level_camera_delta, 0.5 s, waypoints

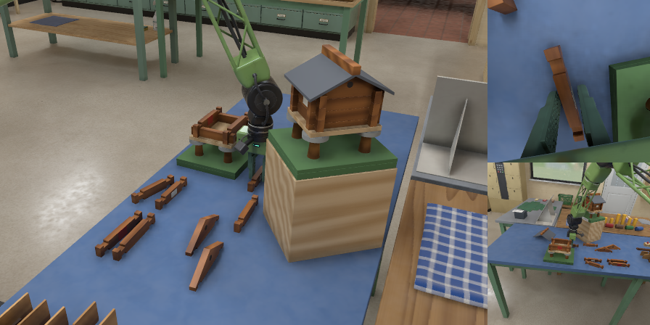R 53 674 1108, 0 100 0, -93 0 38, 26. Base. Camera 676, 1 49 87, 100 -2 0

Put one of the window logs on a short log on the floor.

R500500500500500500474 B500501500
